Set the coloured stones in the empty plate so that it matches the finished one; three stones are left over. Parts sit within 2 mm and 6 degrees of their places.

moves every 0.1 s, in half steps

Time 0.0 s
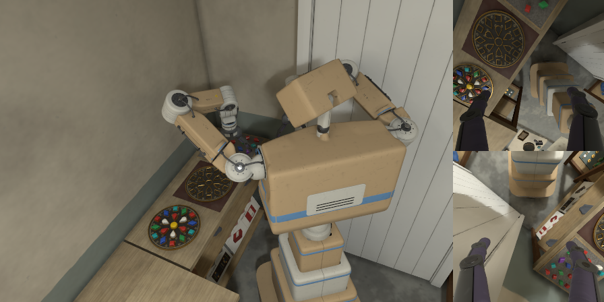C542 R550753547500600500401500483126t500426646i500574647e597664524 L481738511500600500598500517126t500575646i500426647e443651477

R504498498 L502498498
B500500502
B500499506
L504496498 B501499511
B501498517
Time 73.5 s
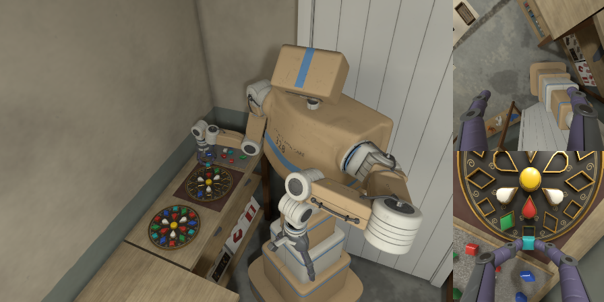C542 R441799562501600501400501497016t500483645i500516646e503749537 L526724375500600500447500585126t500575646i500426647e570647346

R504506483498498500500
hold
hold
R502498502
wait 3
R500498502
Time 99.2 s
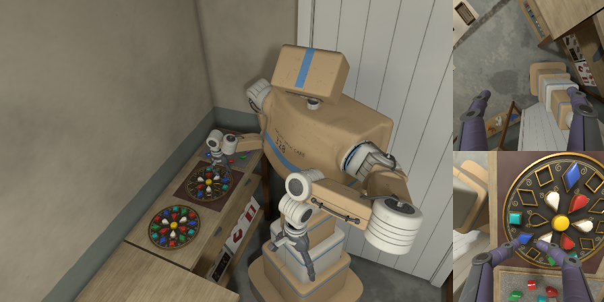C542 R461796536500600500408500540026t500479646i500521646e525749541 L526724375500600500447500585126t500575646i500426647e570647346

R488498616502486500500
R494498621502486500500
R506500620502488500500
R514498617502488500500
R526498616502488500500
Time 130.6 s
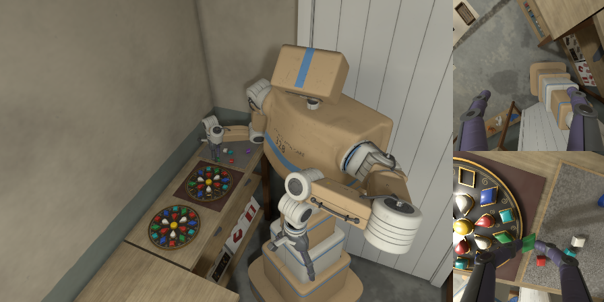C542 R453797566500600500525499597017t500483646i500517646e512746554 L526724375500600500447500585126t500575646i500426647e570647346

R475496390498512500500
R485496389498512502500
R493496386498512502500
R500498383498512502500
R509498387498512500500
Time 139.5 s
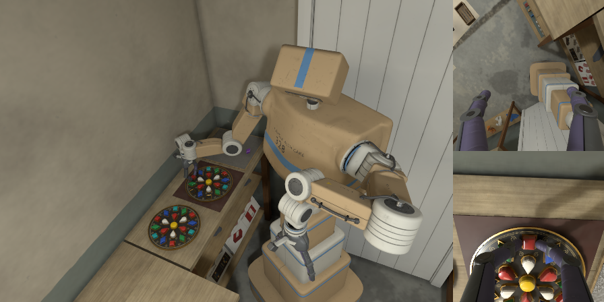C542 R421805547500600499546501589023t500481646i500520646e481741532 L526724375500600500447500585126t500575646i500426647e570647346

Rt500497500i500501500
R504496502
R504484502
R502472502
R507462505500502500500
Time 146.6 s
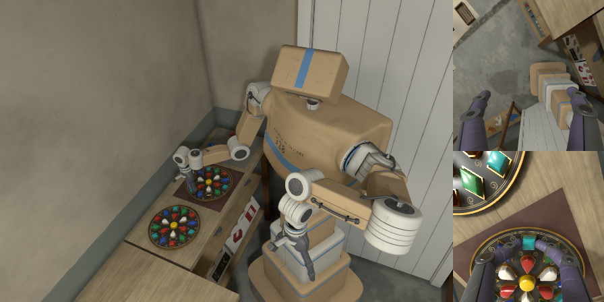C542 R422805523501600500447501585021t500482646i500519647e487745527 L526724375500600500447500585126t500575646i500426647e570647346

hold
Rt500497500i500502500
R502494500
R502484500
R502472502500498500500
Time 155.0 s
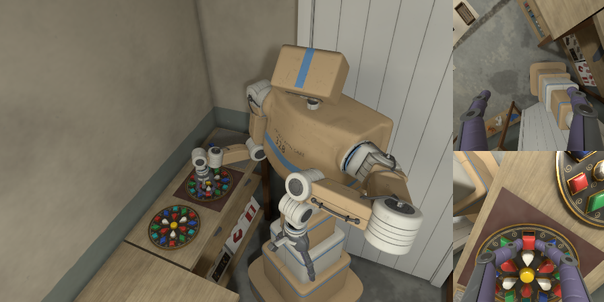C542 R443801512501600500400501496016t500484646i500516647e508750529 L526724375500600500447500585126t500575646i500426647e570647346

R502522500
R500516502t500508497i500487495
R500510502t500503499i500496499
Rt500499500i500501500
R502500502t500497500i500503500
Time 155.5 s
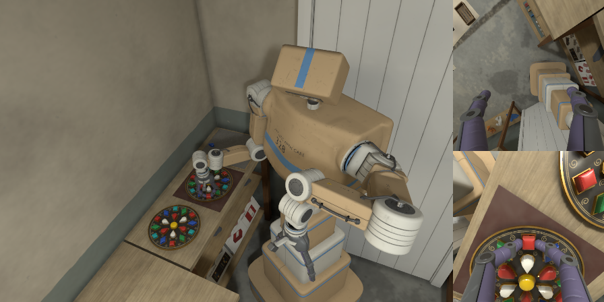C542 R443804512501600500400501496018t500482646i500517647e509750529 L526724375500600500447500585126t500575646i500426647e570647346

Rt500496500i500504500
hold
hold
R502484500t500499500
R502472502500500502500
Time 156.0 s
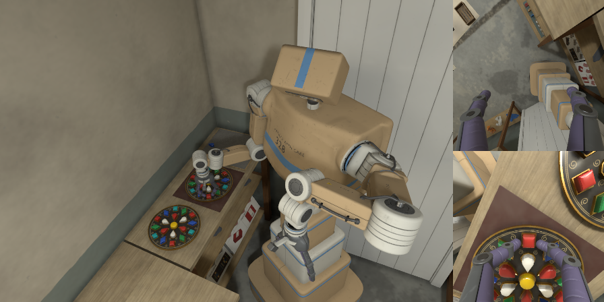C542 R443803512500600500400500496025t500479646i500521647e509750529 L526724375500600500447500585126t500575646i500426647e570647346

R500460504501500508500
R503452508502500516500t500494500i500506500
R504432516503500526500t500482500i500518500
R504416524504500536500t500472500i500529500
R505408526504500538500t500465500i500536500
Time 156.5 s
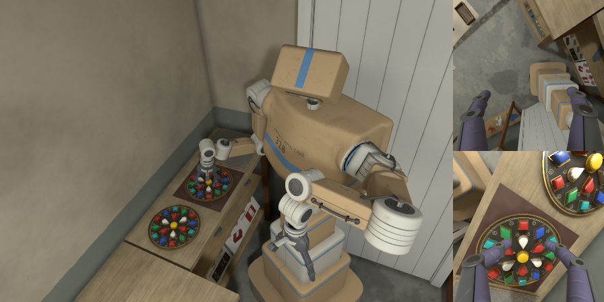C542 R443789515482598502402482496056t500463646i500535647e514750538 L526724375500600500447500585126t500575646i500426647e570647346

R504408524502500538500t500463499i500539499
R502424518501498532500t500476500
R501442512502500524500
R501468508501500514500t500494499
R500488504500500504500
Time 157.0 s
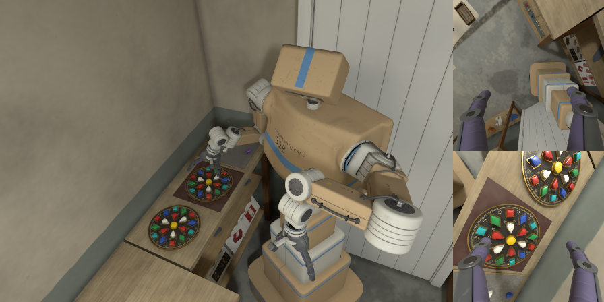C542 R443771519458591504409458495126t500426646i500574646e518747552 L526724375500600500447500585126t500575646i500426647e570647346

Rt500499499
Rt500501500
hold
hold
hold
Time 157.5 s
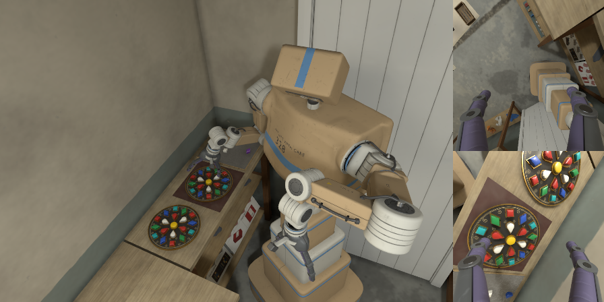C542 R443771519458591504409459495126t500426646i500574646e518747552 L526724375500600500447500585126t500575646i500426647e570647346

hold
hold
hold
hold
hold
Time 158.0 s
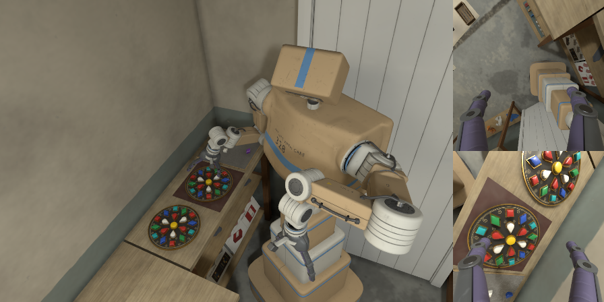C542 R443771519459591504409459495126t500426646i500574646e518747552 L526724375500600500447500585126t500575646i500426647e570647346

done
